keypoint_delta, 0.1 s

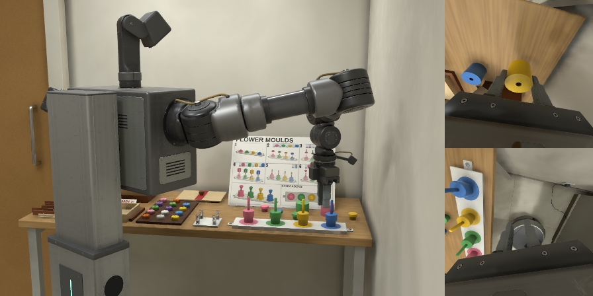R 309 431 1491, 1 100 0, 24 0 -97, 24. L -581 494 2153, 24 97 -5, 21 0 98, 49. Base. Camera 574, 0 17 99, 100 1 0

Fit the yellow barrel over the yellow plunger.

R485500481499500500499500500 L524449488500499494501498503 B500500500
